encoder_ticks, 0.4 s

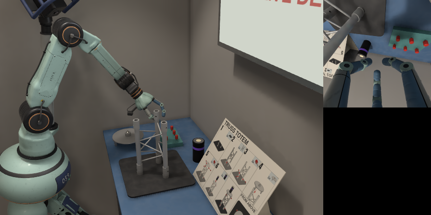R joints -40 15 121 -86 27 30, 447 262 198, 63 3 -78, 7 99 9, 28, tips 0 -22 146, 19 11 146, -19 11 147. Torso joints 235. Base. Camera 678 -1106 858, -14 90 -40, 99 14 -4
1596,2217,3430,1066,2358,2394,28,0,-22,146,19,11,146,-19,11,147,235,0,0,2048

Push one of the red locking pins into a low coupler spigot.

1624,2370,3403,604,2308,2876,29,0,-22,146,20,12,147,-19,11,147,235,0,0,2048
